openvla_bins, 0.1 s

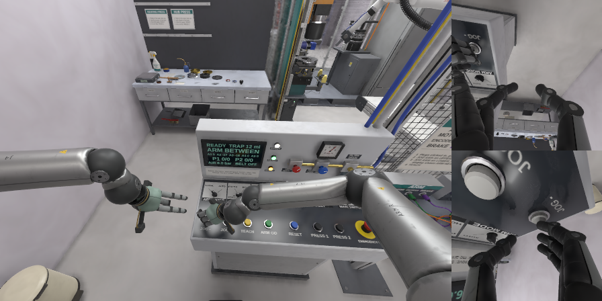R -76 265 710, -45 30 84, -68 49 -55, 35, tips 0 -27 145, 23 25 147, 0 25 147, -23 26 147. L -252 203 606, 0 47 88, -100 0 0, 30, tips 0 25 145, 23 -101 131, 0 -23 147, -23 -99 132. Base. Head 0 42. Camera 1638, 0 -74 -67

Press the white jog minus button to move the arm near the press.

128 128 128 128 128 128 71 128 128 128 128 128 128 128 128 128 128 128 128 128 128 128 128 128 128 60 128 128 128 128 128 128 128 128 128 128 128 128 128 128 128 128 128
